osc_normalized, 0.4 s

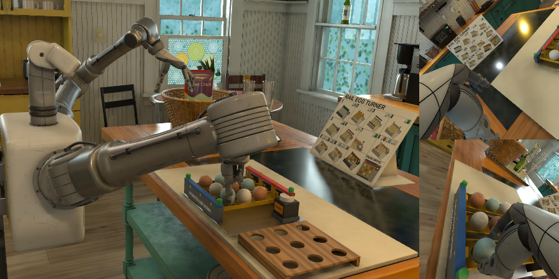R 519 -115 83, 0 0 -100, 50 87 0, 23, tips 14 22 134, 16 75 135, 7 48 68, -11 47 60. L 543 360 296, 0 0 -100, -94 34 0, 104, tips 9 10 133, 25 -112 135, 6 -113 135, -11 -113 131. Base. Camera -71 -1136 561, 44 86 -27, 89 -45 4

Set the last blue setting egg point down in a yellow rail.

[-0.003, -0.002, -0.054, 0.000, 0.000, 0.000, 0.55, -0.006, -0.102, 0.020, -0.011, 0.099, 0.023, 0.000, 0.000, 0.000, 0.000, 0.000, 0.000, 0.000, 0.000, 0.000, 0.000, 0.000, 0.000, -1.00, 0.000, 0.000, 0.000, 0.000, 0.000, 0.000, 0.000, 0.000, 0.000, 0.000, 0.000, 0.000, 0.000, 0.000, 0.000]
